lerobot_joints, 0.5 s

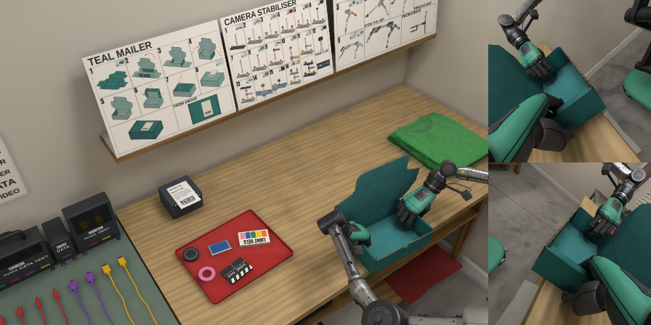R joints 49 36 -56 79 -91 66 119, 498 -112 858, 0 2 -100, 8 100 2, 9, tips 16 41 123, 21 66 126, 4 66 126, -13 67 122, -28 66 109. L joints 49 31 -46 69 86 -79 -75, 515 139 867, 1 -1 -100, 9 100 -1, 10, tips 16 -49 120, 21 -74 125, 4 -75 124, -12 -74 121, -27 -74 109. Torso joints 321. Base. Camera -29 888 2019, 63 -40 -66, -55 -83 -2
{"right_j1.pos": 49.4, "right_j2.pos": 36.4, "right_j3.pos": -56.0, "right_j4.pos": 78.6, "right_j5.pos": -91.4, "right_j6.pos": 66.2, "right_j7.pos": 119.3, "right_grip.pos": 10, "right_thumb_x.pos": 15.8, "right_thumb_y.pos": 41.4, "right_thumb_z.pos": 123.1, "right_index_x.pos": 20.7, "right_index_y.pos": 65.6, "right_index_z.pos": 125.7, "right_middle_x.pos": 4.1, "right_middle_y.pos": 66.0, "right_middle_z.pos": 125.7, "right_ring_x.pos": -12.7, "right_ring_y.pos": 66.6, "right_ring_z.pos": 121.6, "right_little_x.pos": -27.6, "right_little_y.pos": 65.6, "right_little_z.pos": 109.4, "left_j1.pos": 49.2, "left_j2.pos": 31.1, "left_j3.pos": -46.5, "left_j4.pos": 69.1, "left_j5.pos": 86.3, "left_j6.pos": -79.0, "left_j7.pos": -75.5, "left_grip.pos": 11, "left_thumb_x.pos": 15.7, "left_thumb_y.pos": -49.3, "left_thumb_z.pos": 119.9, "left_index_x.pos": 21.2, "left_index_y.pos": -74.3, "left_index_z.pos": 124.7, "left_middle_x.pos": 3.9, "left_middle_y.pos": -74.8, "left_middle_z.pos": 124.3, "left_ring_x.pos": -12.4, "left_ring_y.pos": -74.4, "left_ring_z.pos": 120.7, "left_little_x.pos": -27.1, "left_little_y.pos": -73.7, "left_little_z.pos": 109.2, "t1.pos": 320.9, "forward.pos": 0.0, "left.pos": 0.0, "turn_left.pos": 0.0}

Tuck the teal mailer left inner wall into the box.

{"right_j1.pos": 49.3, "right_j2.pos": 36.5, "right_j3.pos": -56.2, "right_j4.pos": 78.1, "right_j5.pos": -91.8, "right_j6.pos": 66.3, "right_j7.pos": 119.2, "right_grip.pos": 0, "right_thumb_x.pos": 16.0, "right_thumb_y.pos": 41.5, "right_thumb_z.pos": 123.1, "right_index_x.pos": 21.2, "right_index_y.pos": 59.7, "right_index_z.pos": 125.1, "right_middle_x.pos": 4.1, "right_middle_y.pos": 62.9, "right_middle_z.pos": 124.9, "right_ring_x.pos": -12.6, "right_ring_y.pos": 65.3, "right_ring_z.pos": 121.2, "right_little_x.pos": -28.1, "right_little_y.pos": 64.6, "right_little_z.pos": 109.1, "left_j1.pos": 49.3, "left_j2.pos": 31.3, "left_j3.pos": -46.6, "left_j4.pos": 68.3, "left_j5.pos": 85.8, "left_j6.pos": -79.1, "left_j7.pos": -75.7, "left_grip.pos": 1, "left_thumb_x.pos": 18.0, "left_thumb_y.pos": -65.3, "left_thumb_z.pos": 112.3, "left_index_x.pos": 20.9, "left_index_y.pos": -56.3, "left_index_z.pos": 120.6, "left_middle_x.pos": 3.9, "left_middle_y.pos": -65.5, "left_middle_z.pos": 122.9, "left_ring_x.pos": -12.6, "left_ring_y.pos": -68.0, "left_ring_z.pos": 120.3, "left_little_x.pos": -27.3, "left_little_y.pos": -71.0, "left_little_z.pos": 109.2, "t1.pos": 320.6, "forward.pos": -0.1, "left.pos": 0.0, "turn_left.pos": 0.0}
